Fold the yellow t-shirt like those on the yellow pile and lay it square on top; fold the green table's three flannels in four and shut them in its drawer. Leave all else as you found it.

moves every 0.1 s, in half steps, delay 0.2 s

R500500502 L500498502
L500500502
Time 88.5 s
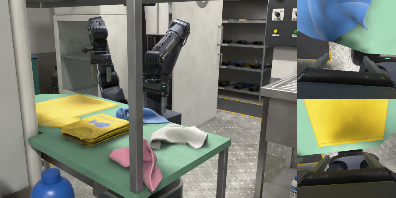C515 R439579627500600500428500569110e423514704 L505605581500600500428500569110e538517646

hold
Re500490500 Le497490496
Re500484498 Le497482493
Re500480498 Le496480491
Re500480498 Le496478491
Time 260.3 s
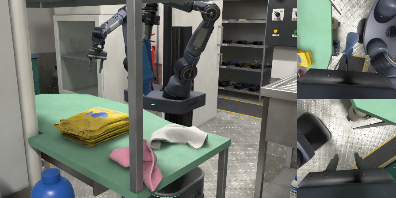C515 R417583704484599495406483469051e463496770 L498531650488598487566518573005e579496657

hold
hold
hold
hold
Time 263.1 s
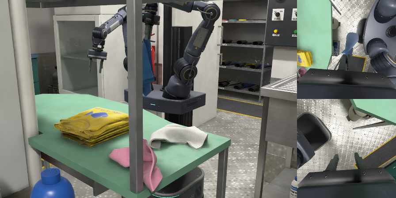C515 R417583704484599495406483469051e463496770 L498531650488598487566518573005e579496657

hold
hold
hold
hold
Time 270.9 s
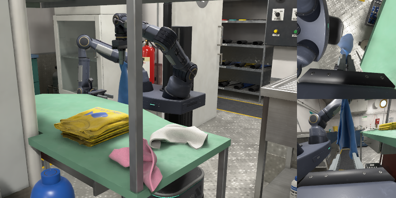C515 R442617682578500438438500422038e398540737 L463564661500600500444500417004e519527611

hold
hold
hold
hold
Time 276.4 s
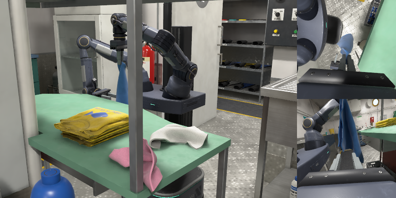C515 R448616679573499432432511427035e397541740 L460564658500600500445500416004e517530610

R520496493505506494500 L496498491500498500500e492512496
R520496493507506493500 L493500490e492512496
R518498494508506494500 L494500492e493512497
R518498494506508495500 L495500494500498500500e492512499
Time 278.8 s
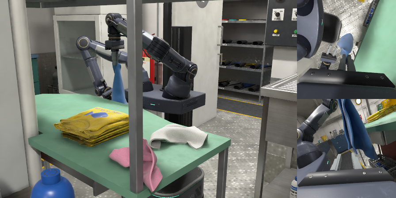C515 R460614674561500421426533442032e397544739 L455564652500600500450500414004e511538609

hold
hold
hold
hold
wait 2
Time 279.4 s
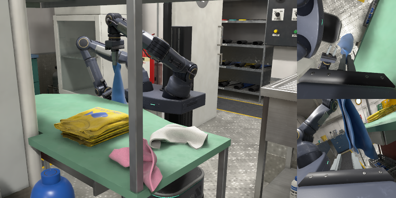C515 R460614674561500421426533442032e397544739 L455564652500600500450500414004e511538609

hold
hold
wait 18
R503502498500502500500
R506504495501504502500
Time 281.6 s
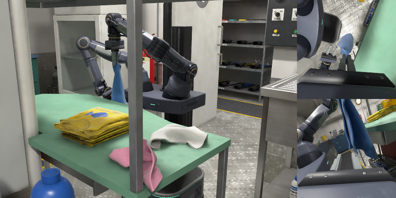C515 R460614674561500421426533442032e397544739 L455564652500600500450500414004e511538609

R510504493501506502500e494514512
R513506491501506502500e492524526
R516508491501506502500e488538548
R515506489501506502500e488546565
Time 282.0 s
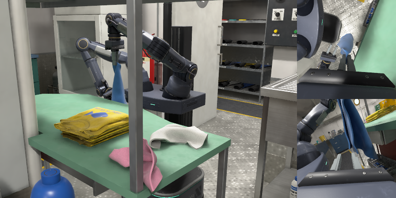C515 R461615673559501419423533445032e396546740 L455564652500600500450500414004e511538609

R511504485501504502500e492542547
R510502480e495532524
R510500480e497528512
R512500482e495526511
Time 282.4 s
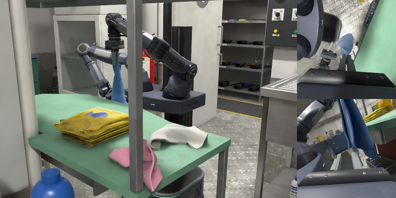C515 R464617669556502417422533448032e394556752 L455564652500600500450500414004e511538609

R508500484e496522508
R506500488e497518507
hold
hold
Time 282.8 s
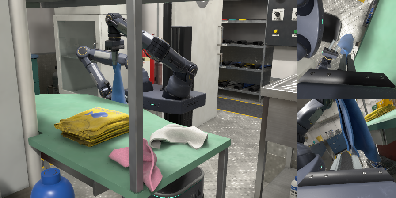C515 R465617665556502417422533448032e393561753 L455564652500600500450500414004e511538609

hold
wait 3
R502496499e499500508
R502492499e501502512
R500488497e502500513
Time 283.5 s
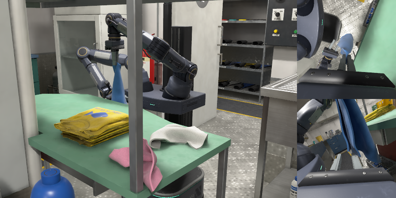C515 R466617665556502417421533448032e393562754 L455564652500600500450500414004e511538609

R500486497e503500515
R500484497e502494513
R499484496e502496513
R498484497e503494515
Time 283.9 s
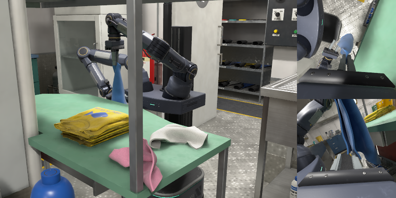C515 R465614664556502417421533448032e394562757 L455564652500600500450500414004e511538609

R498482497e504494512
R499482496
R499484496
R499488496
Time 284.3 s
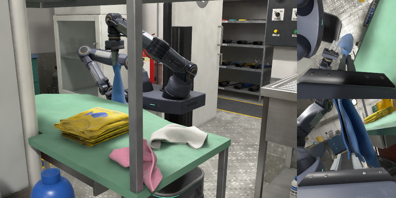C515 R464611663556502417421533448032e394560760 L455564652500600500450500414004e511538609

R500490497
hold
hold
hold
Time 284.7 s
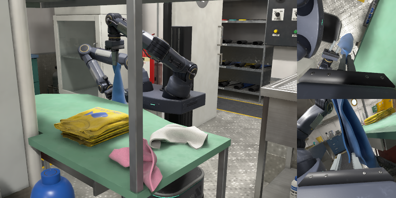C515 R464609663556502417421533448032e395558760 L455564652500600500450500414004e511538609

R500500497500500500486
R499500496500500500468
R498502494
R498502494
hold
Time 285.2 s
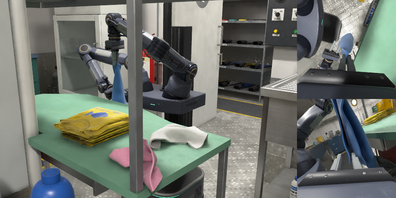C515 R464609662556502417422533448025e395558759 L455564652500600500450500414004e511538609

hold
hold
hold
hold
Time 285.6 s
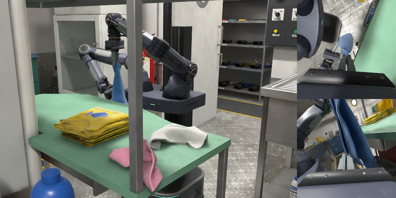C515 R463609661556502417422533448003e394559759 L455564652500600500450500414004e511538609

hold
R501498502502500503500 L504500499500496500500
R498498504504498505500 L506500498500490500500e514488499
R495496504506498508500 L508500497500484500500e526474501
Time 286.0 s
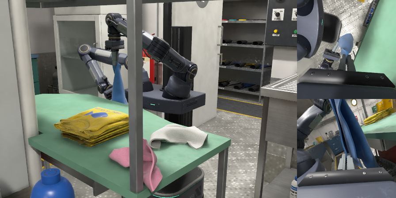C515 R463609661556502417421533448003e395558759 L455564652500600500450500413004e511538609

R494496505507498510500 L508498497501478502500e530466503
R490496507508496511500 L508500494501474502500e532466504
R489496508509494513500 L510500493500470500500
R489496508511494515500 L511500492500466500500e524480502
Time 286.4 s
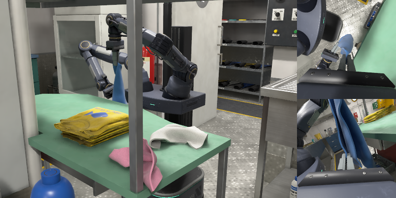C515 R462609662557510419421531448003e397548758 L456564651500600500462500407004e517531609

R487494509512496513500 L511502492500464500500e530468508
R487494509511494515500 L513502493500464500500e529470509
R485494511512494516500 L511500495500464500500
R484494509512494516500 L510500493500464500500
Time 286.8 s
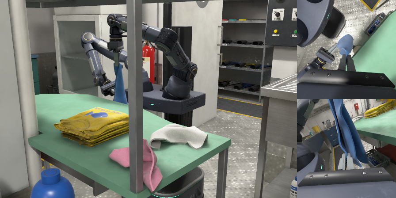C515 R459608664559521422420528447003e401537757 L457565649500600500484500401004e522527610

R486494508512494516500 L511500492500464500500
R487494509511494515500 L513502493500464500500
R489492508511494515500 L513502493500466500500
R487488507511496515500 L510500493498466501500
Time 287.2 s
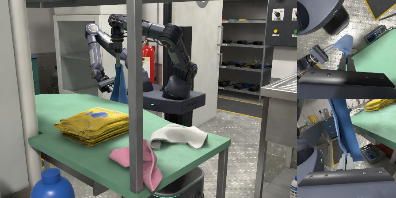C515 R455607666559535427419523446003e409523754 L459565648500600500511500401004e526523611

R486486505512496516500 L510500493498464501500
R486486505512494516500 L513502493500464500500
R486486505512494516500 L511502492500464500500e514494499
R487486507511494515500 L510500493500466500500
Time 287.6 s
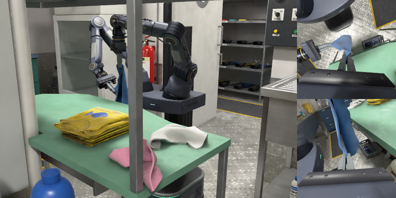C515 R452605668557547433419519445003e418513752 L461566646500600500537500407004e530520612

R487486507511494515500 L510500493500466500500
R487486507513494515500 L513502493500464500500
R487484507513494515500 L511502495500464500500
R486484505512494516500 L510500493500464500500
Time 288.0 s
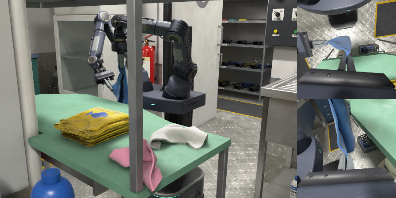C515 R448601669553561441420515442003e429504751 L463567644500600500563500422004e535517613

R488484504511494515500 L510500493500466500500
R490482503511494515500 L511502495500464500500
R492482503511494515500 L513502493500464500500
R493480500511494515500 L510500493500466500500
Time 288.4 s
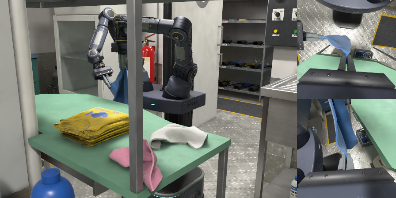C515 R445598670548572450421511440003e436500751 L465567642500600500582500443004e538515615

R493478500512494516500 L510500493500464500500e514494505
R493478500512494516500 L510502493500464500500e515494504
R493478500511496515500 L513502493500466500500e515492507
R493476500511496515500 L511500495498466501500
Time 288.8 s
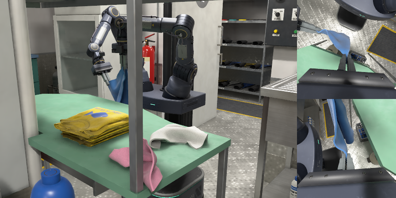C515 R443594670541581459423508437003e441497752 L467568641500600500594500467004e542513616

R491476501512494516500 L510500493498464501500
R491478501512494516500 L510502493500464500500
R493478500512494513500 L510502493500464500500
R494476499512494513500 L510502493500464500500
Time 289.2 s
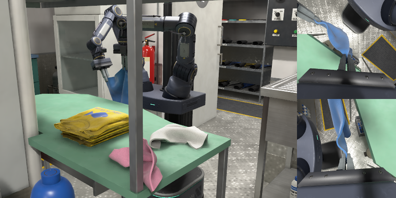C515 R441589670533589468424505435003e444496752 L469568639500600500600500493004e545510619

R498476497511494515500 L511500495500464500500
R499474496512494516500 L513502493500464500500
R499474496512494516500 L510502493500466500500
R501474494511494515500 L510500493500466500500
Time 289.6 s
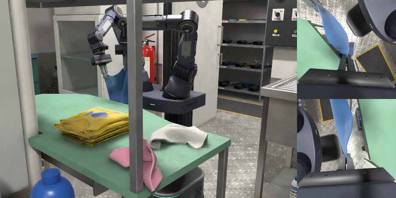C515 R439584669525594477427503432003e444496751 L471569637500600500598500521004e548508621

R501474494511494515500 L511500495500464500500
R501474494512494513500 L511500495500464500500
R499476496512494513500 L510502493500466500500e511498505
R498476494511494515500 L510502493500468500500e510498503
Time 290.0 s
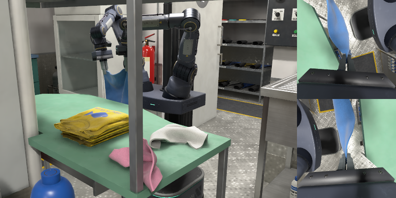C515 R439579668515598486429501430003e444496749 L473569636500600500590500543004e550506623

R501476494511494515500 L509500496500468500500
R502478496509496513500 L508500497500472500500
R500482497507496510500 L506500495500478500500
R500486497505496506500 L505500496500482500500
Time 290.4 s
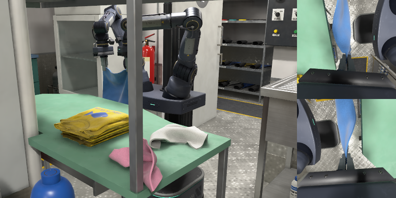C515 R439573667506600495432500427003e443496745 L475570634500600500577500564005e552505625

R500490497504498505500 L504500499500486500500
hold
R501498502501500502500
hold
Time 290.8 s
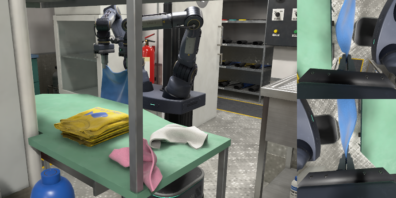C515 R439570666500600500434500425003e442496743 L475570633500600500567500574005e553504626

hold
hold
hold
hold
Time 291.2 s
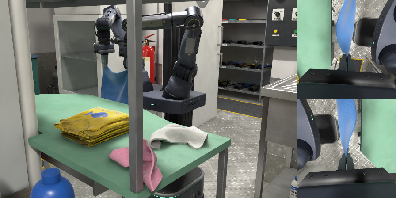C515 R439570666499600500434500425003e442496742 L476570633500600500567499575005e553504626

R501500504 L500498503
hold
R501498502
hold
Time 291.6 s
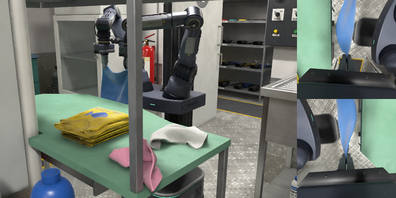C515 R438570666499600500434500425003e442496743 L475570633500600500567499575005e553504626

hold
hold
hold
hold
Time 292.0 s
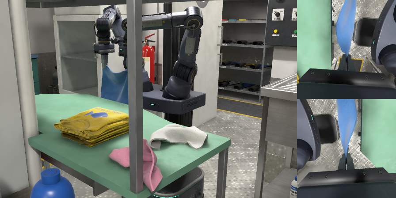C515 R439570666499600500434500425003e442496743 L475570633500600500567499575005e553504626

hold
hold
hold
hold
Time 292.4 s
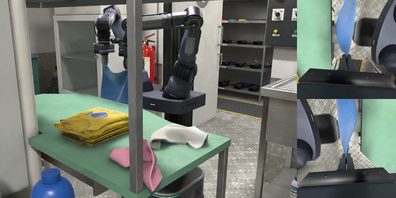C515 R439570666499600500434500425003e442496743 L475570633500600500567499575005e553504626

hold
hold
hold
hold
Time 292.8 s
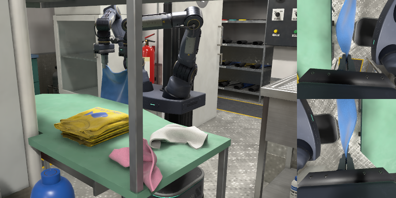C515 R439570666499600500434500425003e442496743 L475570633500600500567499575005e553504626

hold
hold
hold
hold
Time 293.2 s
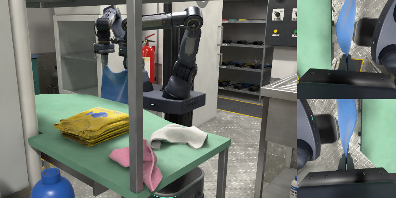C515 R439570666499600500434500425003e442496743 L475570633500600500567499575005e553504626

hold
hold
hold
R494500499 L499502496498498501500
